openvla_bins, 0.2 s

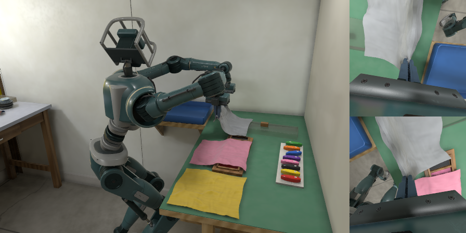R 217 -7 1477, 7 87 49, 89 17 -42, 3. L 278 -70 1642, 2 93 36, -90 -13 41, 3. Base. Camera 658, -3 -93 -36

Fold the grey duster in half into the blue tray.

132 114 122 128 128 128 13 131 113 121 128 128 128 12 128 128 128
